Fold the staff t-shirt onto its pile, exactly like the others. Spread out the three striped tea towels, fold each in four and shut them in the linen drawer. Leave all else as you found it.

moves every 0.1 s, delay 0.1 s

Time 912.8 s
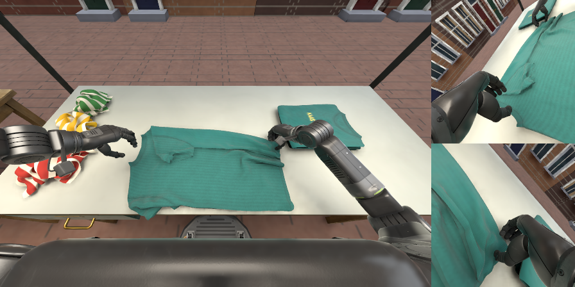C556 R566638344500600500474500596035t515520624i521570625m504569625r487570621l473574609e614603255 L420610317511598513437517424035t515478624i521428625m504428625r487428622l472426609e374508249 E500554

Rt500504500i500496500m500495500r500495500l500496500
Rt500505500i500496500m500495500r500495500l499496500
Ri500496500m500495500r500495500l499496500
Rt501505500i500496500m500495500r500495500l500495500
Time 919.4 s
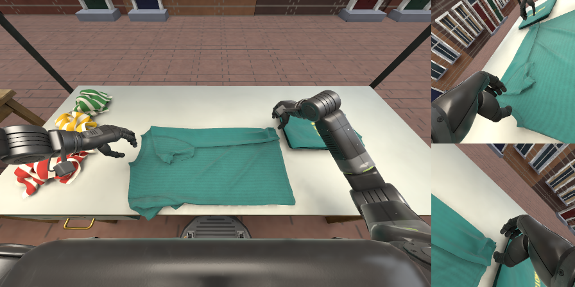C556 R567618357499600507487493599046t515516624i521577625m504577625r488577621l473579609e607602270 L420610317511598513437517424035t515478624i521428625m504428625r487428622l472426609e374508249 E500554

R502498485
R501500495
R500500500
hold
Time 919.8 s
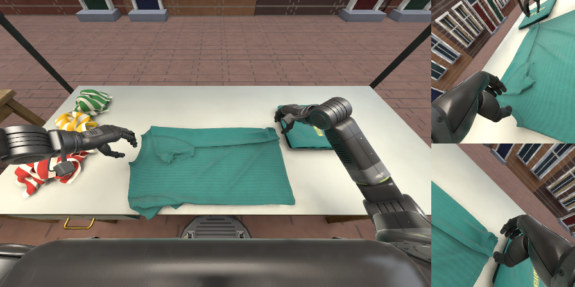C556 R568617352498600509483491598046t515516624i521577625m504577625r488577621l473579609e612601263 L420610317511598513437517424035t515478624i521428625m504428625r487428622l472426609e374508249 E500554

hold
B497499500
B487498500
B473496500
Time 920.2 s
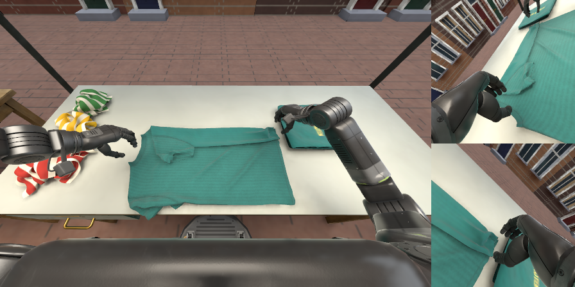C556 R568618351498600508483492598046t515516624i521577625m504577625r488577621l473579609e612601263 L420610316511599513437517424035t515478624i521428625m504428625r487428622l472426609e374508249 E500554

B460493500
B451491500
B447490500
B447491501
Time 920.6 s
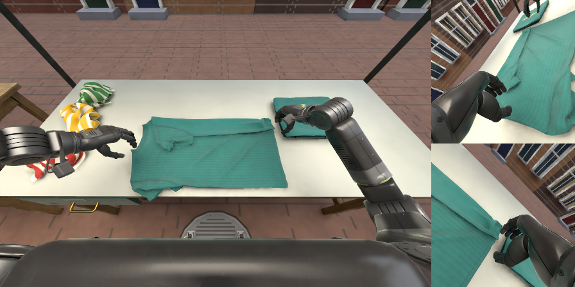C556 R568617351498600509483491598046t515516624i521577625m504577625r488577621l473579609e612601265 L420609316511598513437517425035t515478624i521428625m504428625r487428622l472426609e374508251 E500554

B452492501
B461493500
B472495500
B486498500
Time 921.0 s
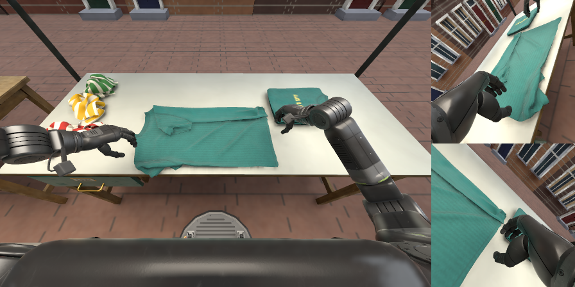C556 R568617353498600509483491598046t515516624i521577625m504577625r488577621l473579609e612601266 L420609317511598513437518425035t515478624i521428625m504428625r487428622l472426609e374508252 E500554

hold
hold
hold
hold
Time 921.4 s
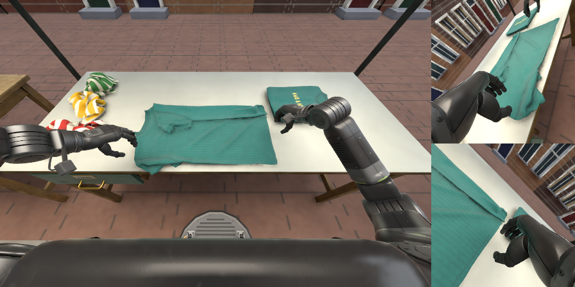C556 R568618352498600508483492598046t515516624i521577625m504577625r488577621l473579609e612601262 L420610317511599513437517424035t515478624i521428625m504428625r487428622l472426609e374508249 E500554

hold
hold
hold
hold
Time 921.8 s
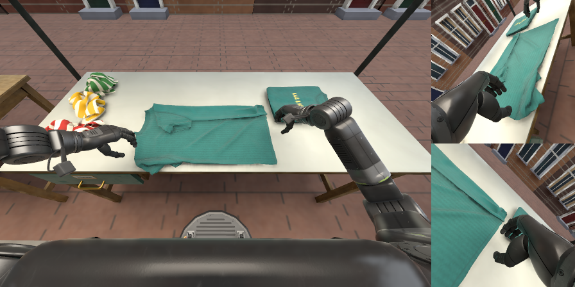C556 R568617352498600509483491598046t515516624i521577625m504577625r488577621l473579609e612601263 L420610317511598513437517424035t515478624i521428625m504428625r487428622l472426609e374508249 E500554

hold
R500496500e500496500 L500495500e499498498
R500487500e500488499 L500487499e498492496
R501478500e500479499 L500479499e497485495
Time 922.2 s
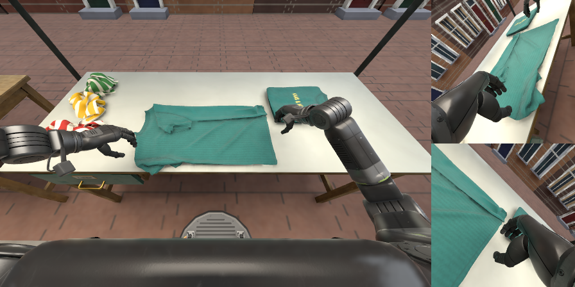C556 R567617352498600509483491598046t515516624i521577625m504577625r488577621l473579609e612602263 L420609317511598513437517424035t515478624i521428625m504428625r487428622l472426609e374509249 E500554

R501474500e500475499 L501475500e498479496
R500474500e500475500 L501474500e500477498
R500477500e500476499 L501476500e500478498
R500483500e500478497 L500482501e497484499
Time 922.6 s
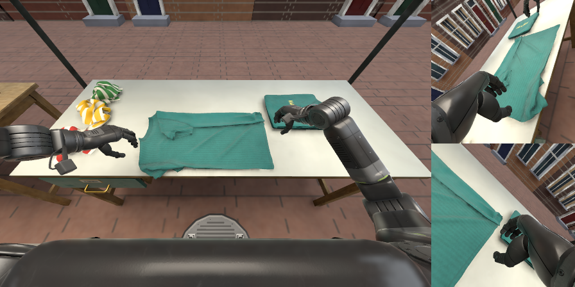C555 R568616355498600509483491598046t515516624i521577625m504577625r488577621l473579609e612602266 L420609320511598513437517424035t515478624i521428625m504428625r487428622l472426609e374510250 E500554

R501491500e500486497 L500490500e495493500
L500497500
hold
R500499500
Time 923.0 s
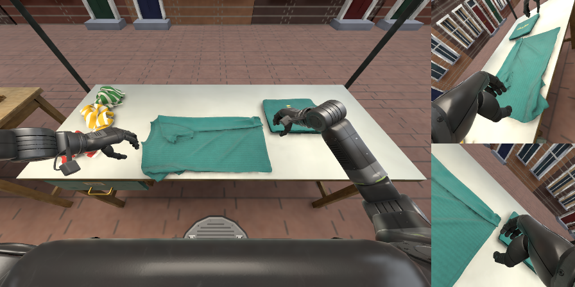C554 R568619356498600508483491598046t515516624i521577625m504577625r488577621l473579609e612601266 L420611321511599513437517424035t515478624i521428625m504428625r487428622l472426609e372512251 E500554

hold
hold
hold
Le498503497
Le496506495
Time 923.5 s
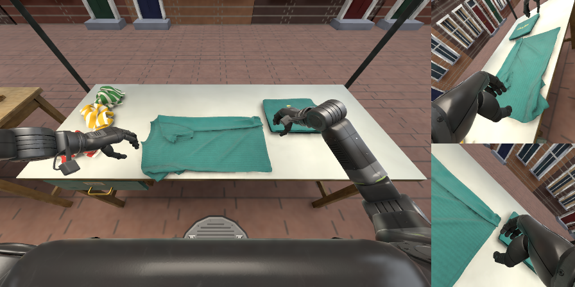C554 R568618356498600509483491598046t515516624i521577625m504577625r488577621l473579609e612601266 L420611321511599513437517424035t515478624i521428625m504428625r487428622l472426609e372511251 E500554

hold
Le496506495
hold
Le496506495
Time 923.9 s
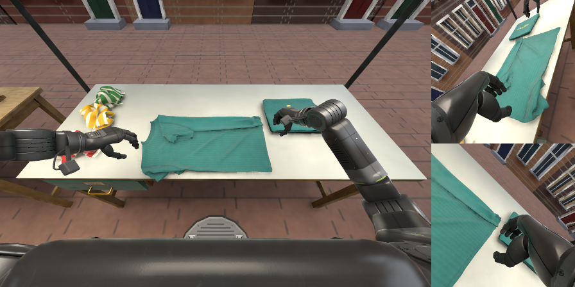C554 R568618356498600509483491598046t515516624i521577625m504577625r488577621l473579609e612601266 L420611321511598513437517425035t515478624i521428625m504428625r487428622l472426609e371514249 E500554

hold
Le496506496
hold
Le497506496
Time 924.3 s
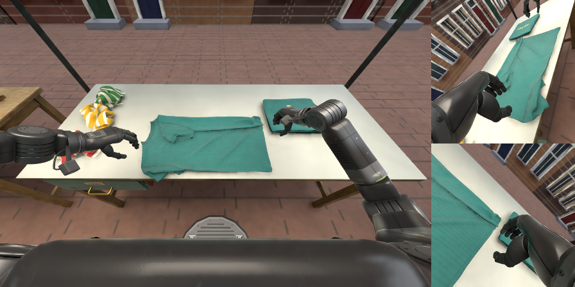C554 R568618356498600509483491598046t515516624i521577625m504577625r488577621l473579609e612601266 L420611321511598513437517425035t515478624i521428625m504428625r487428622l472426609e370516247 E500554

hold
Le497506495
hold
Le496508495
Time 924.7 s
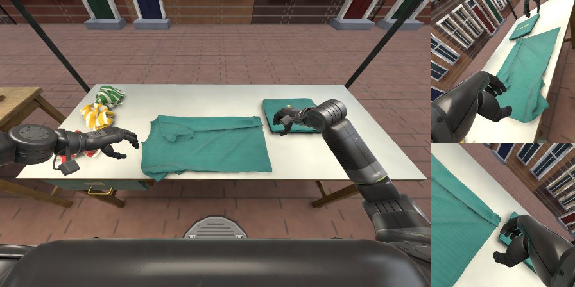C554 R568618356498600509483491598046t515516624i521577625m504577625r488577621l473579609e612601266 L420610321511598513437517425035t515478624i521428625m504428625r487428622l472426609e368518246 E500554

hold
Le495510494
Le494513492
Le494515491
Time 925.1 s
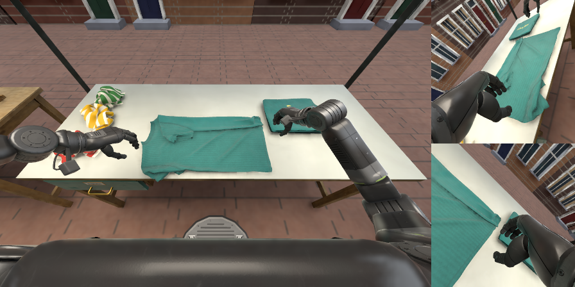C554 R568618356498600509483491598046t515516624i521577625m504577625r488577621l473579609e612601266 L420611321511599513437517425035t515478624i521428625m504428625r487428622l472426609e367521244 E500554

Le494517491
Le493521489
Le493524488
hold
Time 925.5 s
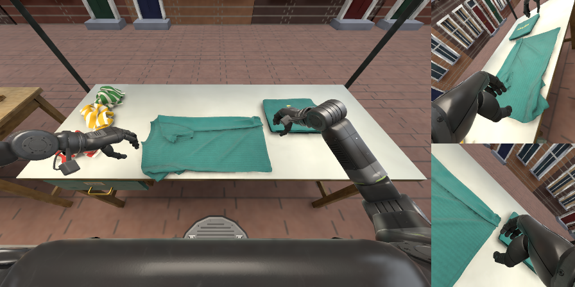C554 R568618356498600509483491598046t515516624i521577625m504577625r488577621l473579609e612601266 L420611321511598513437517424035t515478624i521428625m504428625r487428622l472426609e364528240 E500554

Le498508496
hold
hold
hold
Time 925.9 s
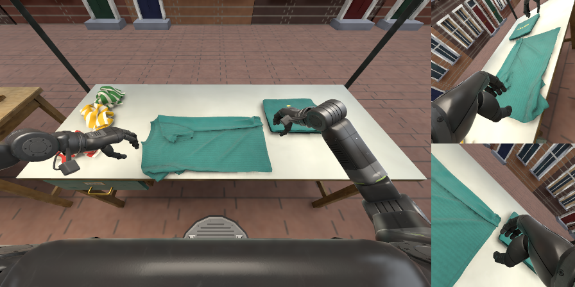C554 R568618356498600509483491598046t515516624i521577625m504577625r488577621l473579609e612601266 L420611321511598513437517424035t515478624i521428625m504428625r487428622l472426609e363533237 E500554

L501499500
L504498501501501499500
L509497503503502497500
L515496505505503495500e498508503
L521494507507504493500e498512505
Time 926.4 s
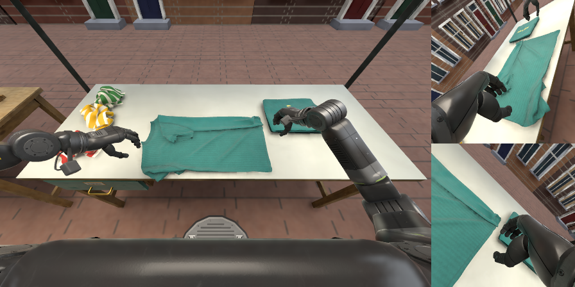C554 R568618356498600509483491598046t515516624i521577625m504577625r488577621l473579609e612601266 L423610322516597517436523427035t515478624i521428625m504428625r487428622l472426609e362535238 E500554

L526492509508505492500e497518506
L528489511510504490500e497523505
L529486512513503488500e498525505
L529483514515502488500e498530504
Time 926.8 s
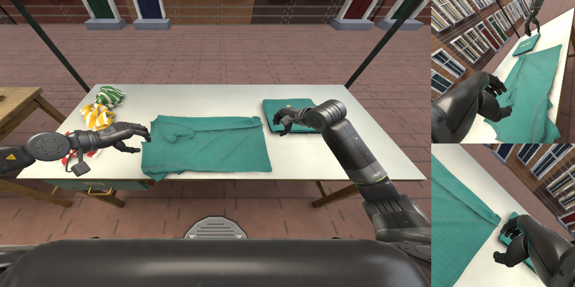C554 R568618356498600508483491598046t515516624i521577625m504577625r488577621l473579609e612601266 L435605327530591529436542436035t515478624i521428625m504428625r487428622l472426609e361544240 E500554

L526481515515499488500
L522480517515496488500
L516479518516493488500e502539500
L509482519515489489500e504543496
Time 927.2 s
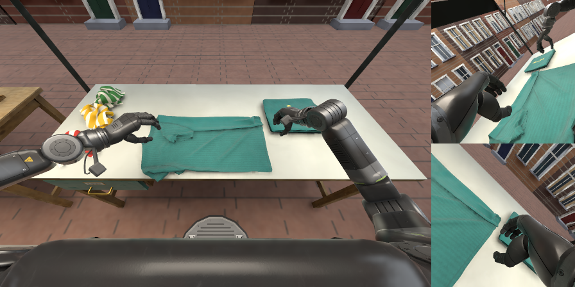C554 R568618356498600509483491598046t515516624i521577625m504577625r488577621l473579609e612601266 L444598333541578547446562444035t515478624i521428625m504428625r487428622l472426609e361554241 E500554

L500486518512486491500e507545493
L491492517509483494500e509544490
L484498514505481496500e512543487
L479505510501480498500e515543484
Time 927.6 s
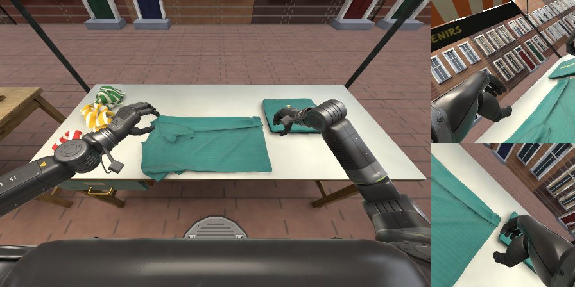C554 R568618356498600509483491598046t515516624i521577625m504577625r488577621l473579609e612601266 L441592342535564568468577444035t515478624i521428625m504428625r487428622l472426609e365576237 E500554

L476514505497481500500e517542481
L474522500493482502500e519540479
L475528494490484504500e521536477
L477533487487487505500e523532475
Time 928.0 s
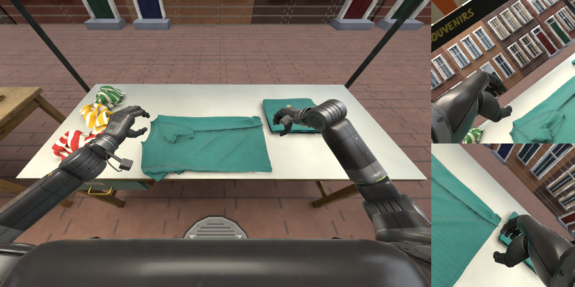C554 R568618356498600509483491598046t515516624i521577625m504577625r488577621l473579609e612601266 L430601342516571569483571432035t515478624i521428625m504428625r487428622l472426609e373592229 E500554

L480535482485490505500e524529474
L484536477483494505500e524525474
L489535474483497504500e524522475
L493532472484500504500e524518476
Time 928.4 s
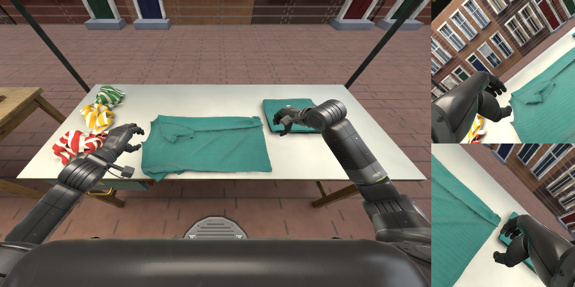C554 R568618356498600509483491598046t515516624i521577625m504577625r488577621l473579609e612601266 L423615334506584554487555417035t515478624i521428625m504428625r487428622l472426609e380601220 E500554

L496528471485502503500e522515477
L499525471487504502500e521512478
L501521474489505501500e519509481
L502517477490505501500e517507484
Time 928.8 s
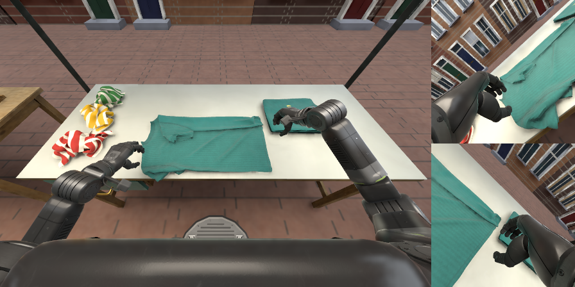C554 R568618356498600509483491598046t515516624i521577625m504577625r488577621l473579609e612601266 L421627321505593537482537409035t515478624i521428625m504428625r487428622l472426609e390607210 E500554

L502513480492505501500e514505487
L502510484494504500500e511504489
L502506489496503500500e508502493
L502503493497502500500e505501496
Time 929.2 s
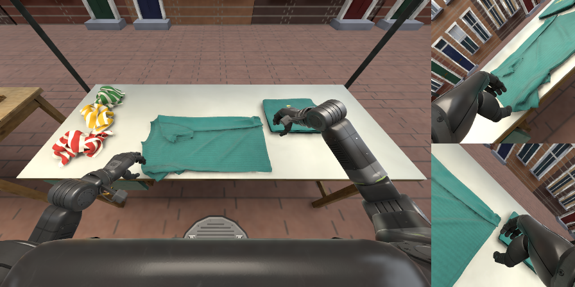C554 R568618356498600509483491598046t515516624i521577625m504577625r488577621l473579609e612601266 L422632313506596527476527407035t515478624i521428625m504428625r487428622l472426609e396610204 E500554

Le502501498
hold
hold
hold
R499503497t500504500i500496500m500496500r500497500l500497500 L501502501501504501500t500505500i500496500m500496500r500495500l500495500
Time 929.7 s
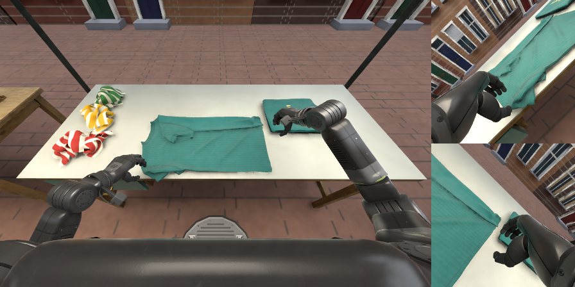C554 R568618356498600509483491598046t515516624i521577625m504577625r488577621l473579609e612601266 L423633311506597525475526407035t515478624i521428625m504428625r487428622l472426609e398610203 E500554

R498507492499501500500t500507500i500497500m500498500 L503503501501508503500t500510500i500490500m500490500r500490500l500490500
R496511488499502500500t500502500i500499500r500499500l500499500 L504505501502512505500
R496512486499503500500t500505500i500497500m500498500r500499500l500499500 L505506501502515506500
R496514485499503500500t501514497i500492499m500495499 L505507501502516506500
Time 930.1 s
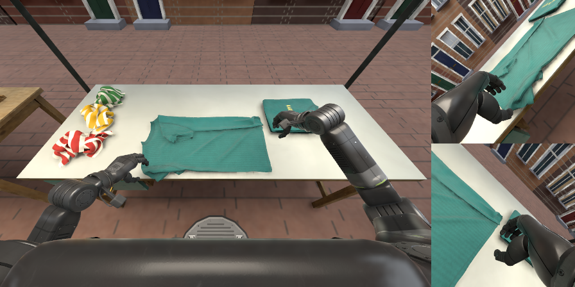C554 R567621353498600508484492598038t515521624i521574625m504575625r488575621l473576609e612602264 L424634312505596526465526410051t515486624i521420625m504420625r487419622l472417609e394608204 E500554

R496514485498503500500t500503500i500499500m500499500 L505506502502516506500
R495514486498502500500t500495500 L505506502502516506500
R495514486498502499500t499491502 L506506502502516506500
R495515485498503500500 L506507501502516506500
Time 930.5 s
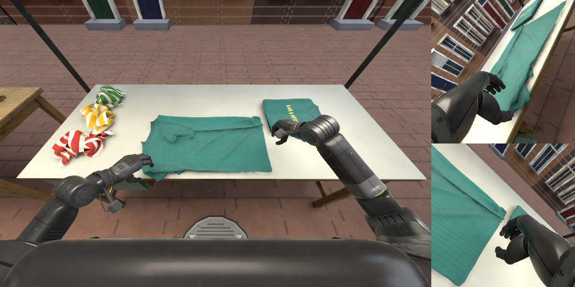C554 R565628346499600506488494599034t515524624i521572625m504573625r488574621l473576609e612605257 L426638312502596528440524424055t515488624i521418625m504418625r487418621l472416609e382599210 E500554

R496514485499503500500 L506506501503516506500
R496514485499502500500 L506506501503516506500
R496514485498502500500 L506506502502516506500e485487517
R496514485498503500500 L505506502502516506500e487488518
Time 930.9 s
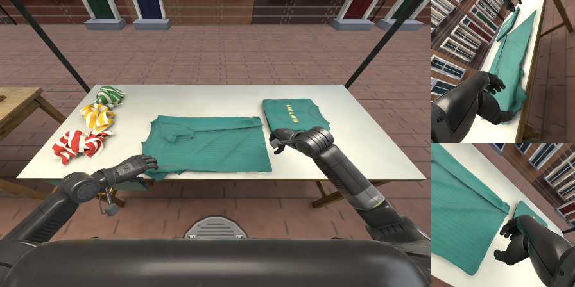C554 R563634339499600504492496600038t515520625i521573625m504573625r488574621l473576609e612607252 L429640312501595532422520441055t515488624i521418625m504418625r487418621l472416609e376593216 E500554

R496514485498503499500 L506506502502516506500e489489518
R495514485499503500500 L506506501502516506500e490490518
R496514485499502500500 L506506501502516506500e492493518
R496515485498502500500 L506506501502516506500e494495517
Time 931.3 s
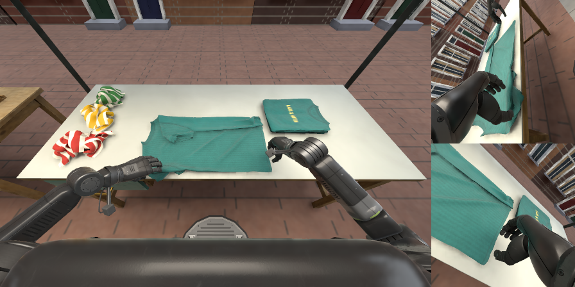C554 R561639333500600502496498600038t515520625i521573625m504573625r488574621l473576609e611609248 L431643313500594534410515458055t515488624i521418625m504418625r487418621l472416609e372589222 E500554

R496513485498503500500 L506506502502516505500e497498516
R497511488 L505505502502513504500
R498508492499501500500 L503504501501509503500
R499505496 L502501501500505502500
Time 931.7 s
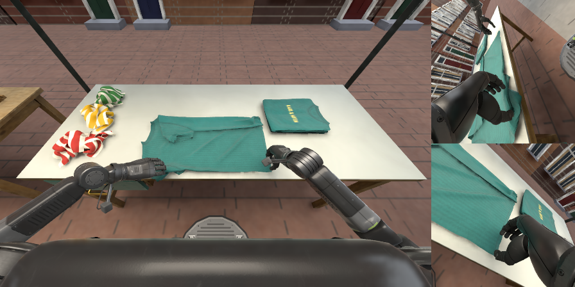C554 R560645326500600500499500600038t515520625i521573625m504573625r488574621l473576609e610611242 L433646313500593537402508481055t515488624i521418625m504418625r487418621l472416609e371588229 E500554

L501500501500502501500
hold
hold
hold
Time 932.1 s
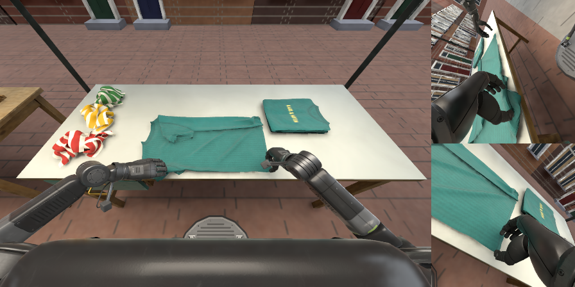C554 R559646325500600500499500600038t515520625i521573625m504573625r488574621l473576609e610611241 L433646313500593538402507484055t515488624i521418625m504418625r487418621l472416609e371588229 E500554

hold
hold
R500500502
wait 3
R501503501 L501503500
R501507501 L501507500
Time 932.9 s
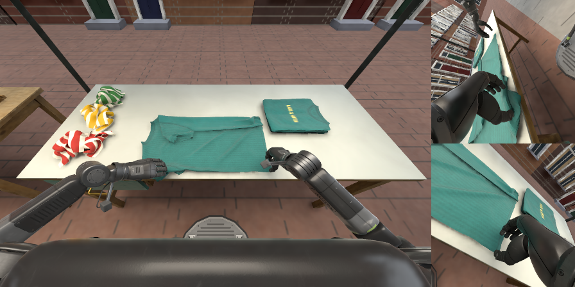C554 R559646326500600500499500600038t515520625i521573625m504573625r488574621l473576609e610611242 L433646313500593537402507484055t515488624i521418625m504418625r487418621l472416609e371589229 E500554

R501511501 L501511501
R501513501 L501513501
R501514501 L501514501
R501514501 L501514501
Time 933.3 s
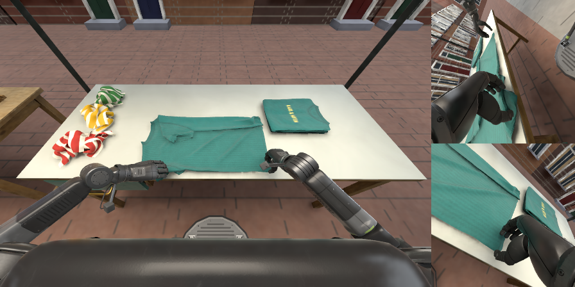C554 R560650326500600500499500600038t515520625i521573625m504573625r488574621l473576609e609612240 L434650313500593537402507484055t515488624i521418625m504418625r487418621l472416609e372591229 E500554

R501512501 L501511501
R501508501 L501508501
R501504501 L500504501
hold
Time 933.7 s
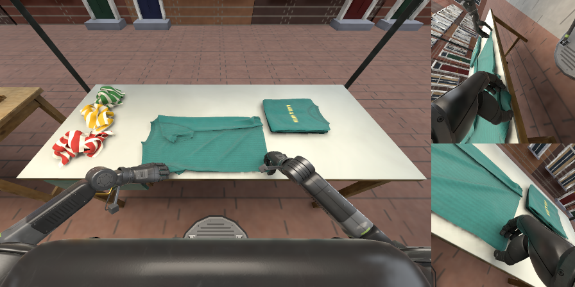C554 R560655326500600500499500600038t515520625i521573625m504573625r488574621l473576609e608612239 L434655314500593538402507484055t515488624i521418625m504418625r487418621l472416609e374594229 E500554

hold
Rt500505499i500498500m500498500r500498500l500498500 Lt500496500i500503500m500503500r500503500l500504500
Rt500507499i500496500m500496500r500496500l500495500 Lt500494500i500505500m500505500r500505500l500506500
Rt500506500m500496500r500496500 Lr500505500l500506500
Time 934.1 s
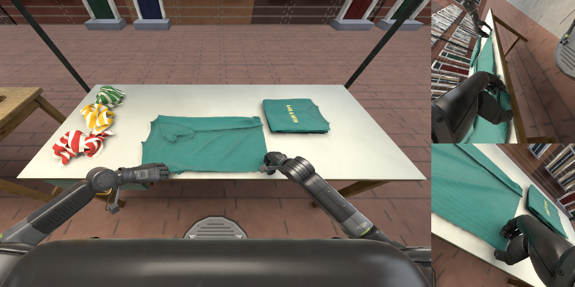C554 R560655326500600500499500600032t515524624i521571625m504571625r488572621l473574609e608612239 L434655314500593538402507484050t515485624i521420625m504420625r487420622l472420609e374594229 E500554

Ri500496500m500496500r500496500l500495500 Lt500495500i500505500m500505500r500505500l500506500
Rt500503500i500496500m500496500r500496500l500495500 Li500505500m500505500r500505500l501506500
Rt500504500i500496500m500496500r500496500l500495500 Lt500496500i500505500m500505500r500505500l501506500
Rt500504500i500496500m500496500r500496500l500495500 Lt500496500i500505500m500505500r500505500l500506500
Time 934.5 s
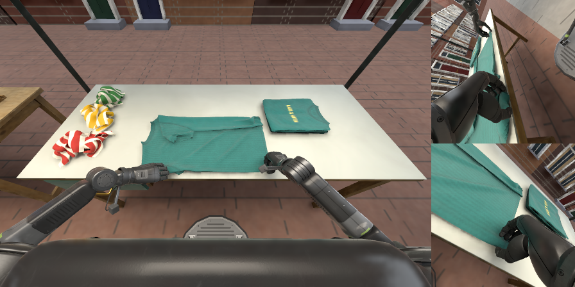C554 R560655326500600500499500600023t515529624i521566625m504566625r488567621l473567609e608612239 L434655314500593538402507484040t515481624i521425625m504426625r487426622l473427609e374594229 E500554

Rt500504500i500496500m500496500r500496500l500495500 Li500505500m500505500r500505500l500505500
Rt500504500i500496500m500496500r500496500l500495500 Lt500496500i500506500m500505500r500505500l500505500
Rt500504500i500496500m500496501r500496500l500495500 Lt500496500i501506500m500505500r500505500l500505500
Rt500504500i500496500m500496501r500496500l500495500 Lt500496500i501506500m500505500r500505500l500505500
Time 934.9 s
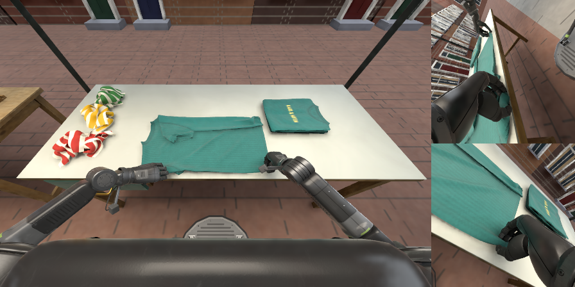C554 R560655326500600500499500600014t515533624i521562625m504562625r488563621l473562609e608612239 L434655314501593538402507484032t515477624i520428626m504432625r487432622l472433609e374594229 E500554

Rt500504500i500496500m500496500r500496500l500495500 Lt500496500i500507500m500505500r500505500l500505500
Rt500505500i500495500m500495500r500496500l500495500 Lt500496500i500507500m500505500r500505500l500505500
Rt500505500i500495500m500495500r500496500l500495500 Lt500496500i500507499m500505500r500505500l500505500
Rt500506500i500494500m500495500r500495500l500495500 Lt500495500i500508499m500505500r500505500l500505500
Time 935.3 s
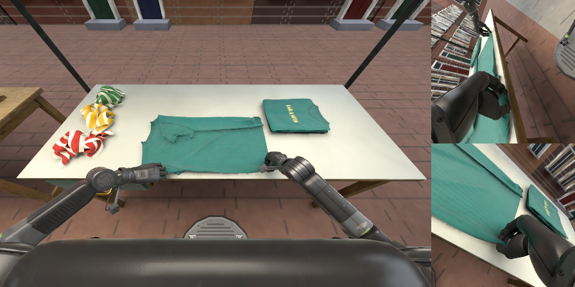C554 R560655326500600500499500600005t515537625i521558626m504556625r488557621l473555609e608612239 L434655313501593538402507484020t515472624i521436626m504438625r487439622l472440609e374594229 E500554

Rt500507500i500493500m500495500r500495500l500494500 Lt500495500i500507500m500505500r500505500l500505500
Rt500508499i500493499m500495500r500495500 Lt500495500m500506500r500505500l500505500
R500502500t500507499i500491498m500494499r500495500 Lt500494500i500505500m500506500r500506500l500505500
R500502500t500504498i500495498m500493499r500495500 Lt500494500i500507500m500506500r500506500l500505500
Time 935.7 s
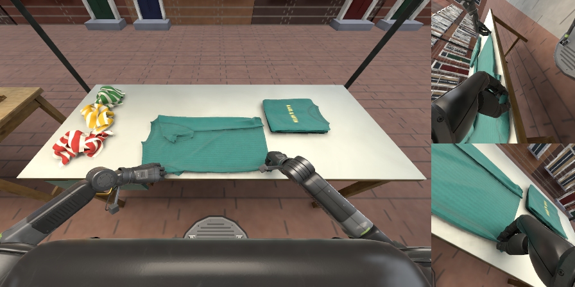C554 R560654326500600500499500600001t515538626i521554627m504553627r488551622l473549610e608612239 L434655314500593538402507484009t515467625i521443626m504444626r487445622l472447609e374594229 E500554

Rt501517494i499490496m500495497r500496500 Lt500494499i500507499m500506499r500506500l501504500
Rt503529489i498484494m500493496 Lt500493499i500508498m500507499r500506500
Rt504539482i497479491m501491494 Lt500492499i500507498m500507499
Lt501486496i499509497m501504497l500501500
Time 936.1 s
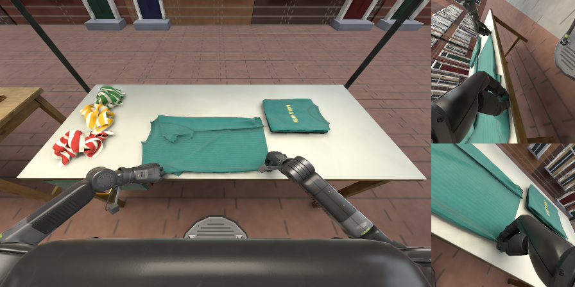C554 R560655326500600500499500600000t515538626i522553626m503552626r488547622l473549609e608612239 L434655314500593538402507484003t515466625i522447626m503448627r487451622l473450609e374594229 E500554

Lt503474490i498516494m501508495
Ri496480491 Lt504464483i497521490m502512493
Lm501512494
hold
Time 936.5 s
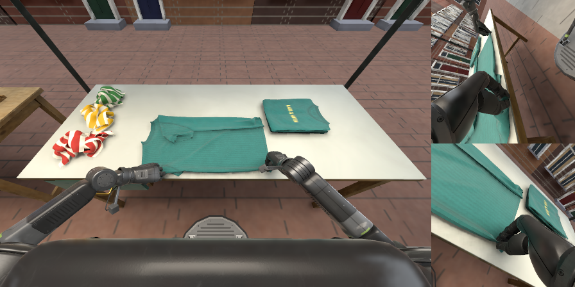C554 R560655326500600500500500600000t516538626i523553626m505553626r488547622l473549609e608612239 L434655314500593538402507484001t515464625i522448626m506448626r487452622l472451609e374594229 E500554

hold
hold
hold
R500500501 L501498499
R500498501 L502495496
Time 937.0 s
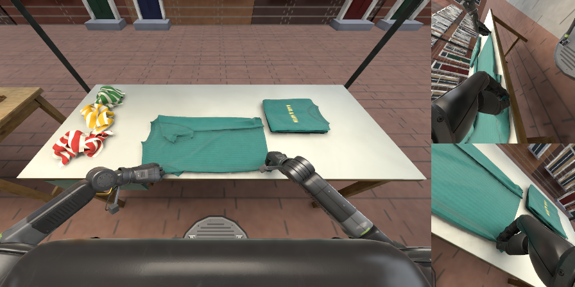C554 R560654326500600500500500600000t515538626i523553626m505553626r488547622l473549609e608612239 L434655313500593537402507484000t515464625i522448626m502449626r487453622l472451609e374593229 E500554

R500496501 L503493493
R500495500 L504493490
R501496500 L504494488
R501496501 L504495488
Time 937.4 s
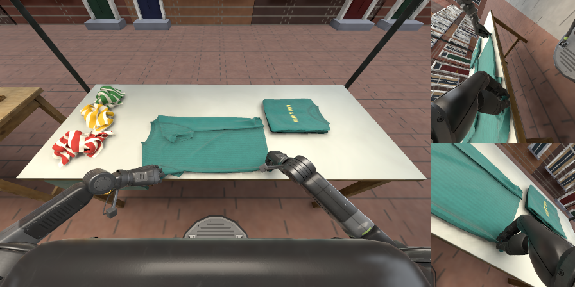C554 R560653326500600500499500600000t515538626i523553626m505553626r488547622l473549609e609612239 L435652309500593537402507484000t515464625i522448626m502450626r487453622l472451609e372590226 E500554

L503496488
R500497501 L504498487
L503499489
L502499491
